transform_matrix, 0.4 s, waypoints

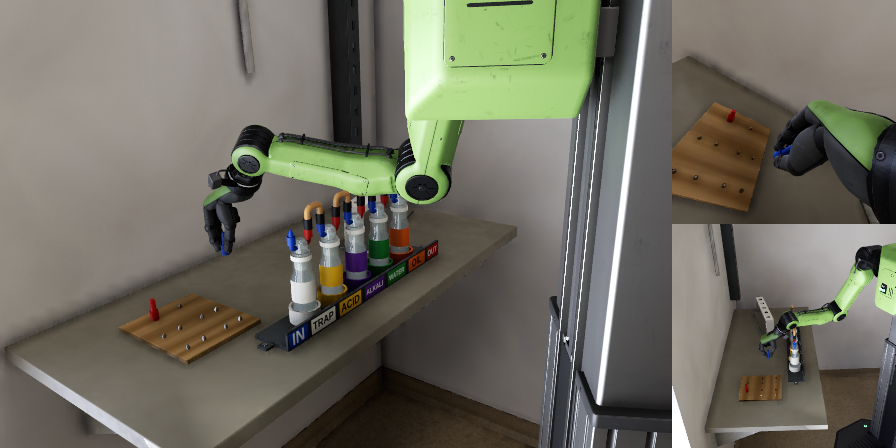R 497 -356 939, 1 0 -100, 79 -62 1, 6, tips 15 36 124, 24 56 125, 5 60 125, -10 43 56. Base. Camera 94 655 1344, 17 -93 -33, -99 -16 -4
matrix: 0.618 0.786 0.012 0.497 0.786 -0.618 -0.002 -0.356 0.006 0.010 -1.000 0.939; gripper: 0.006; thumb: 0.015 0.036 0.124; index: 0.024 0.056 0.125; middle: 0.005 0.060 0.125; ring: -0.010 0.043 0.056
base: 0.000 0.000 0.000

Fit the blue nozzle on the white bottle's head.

matrix: 0.718 0.696 0.008 0.419 0.696 -0.718 -0.004 -0.343 0.003 0.008 -1.000 0.993; gripper: 0.000; thumb: 0.017 0.055 0.117; index: 0.022 0.048 0.122; middle: 0.005 0.049 0.121; ring: -0.010 0.042 0.056
